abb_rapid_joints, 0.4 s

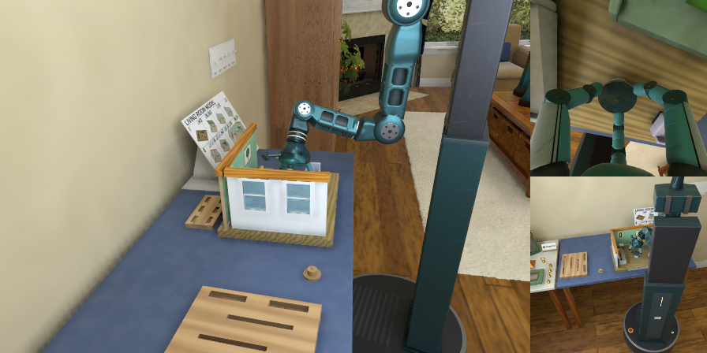R joints -19 -4 112 38 -93 114, 337 159 66, 1 0 -100, 3 -100 0, 49, tips 0 -35 152, 28 16 152, -27 16 152. Torso joints 738. Base. Camera -61 1133 631, 41 -80 -44, -90 -44 -5
MoveAbsJ [-19.0,-4.0,112.0,37.6,-92.7,114.0], vmax, fine, tool0;
g_MoveTo 49.0;
Set_thumb [0.0,-34.7,152.1];
Set_index [28.0,16.2,151.8];
Set_middle [-27.1,15.7,151.9];
Set_torso [738.1];
Set_base [0.0,0.0,0.0];

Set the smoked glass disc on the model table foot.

MoveAbsJ [-19.0,-4.1,111.6,37.6,-92.3,113.6], vmax, fine, tool0;
g_MoveTo 50.0;
Set_thumb [0.0,-35.9,152.1];
Set_index [29.0,16.2,151.7];
Set_middle [-28.2,15.7,151.9];
Set_base [0.2,0.0,0.0];
